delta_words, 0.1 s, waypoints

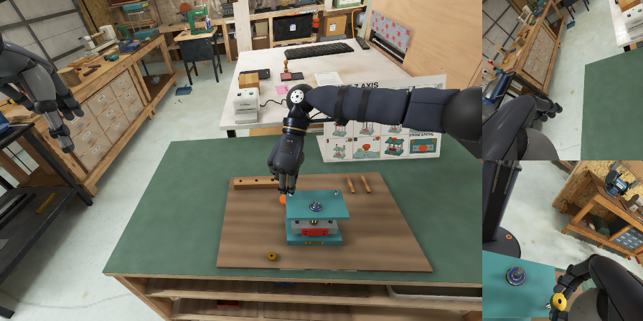R 74 454 414, 0 100 0, -50 0 -87, 17, tips 15 31 125, 24 64 125, 6 63 125, -10 43 56, -22 42 51. L -287 149 300, 0 100 0, 44 0 -90, 96, tips 15 12 123, 21 -106 124, 4 -106 125, -13 -107 122, -28 -104 102. Base. Camera 646, -9 64 76, 99 13 0

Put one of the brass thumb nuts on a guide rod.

R left 1 down 6 away 1 cw 1 tipleft 1 close 15t500512497i499496499m500493497r500499500l501500500 L left 1 B500500501
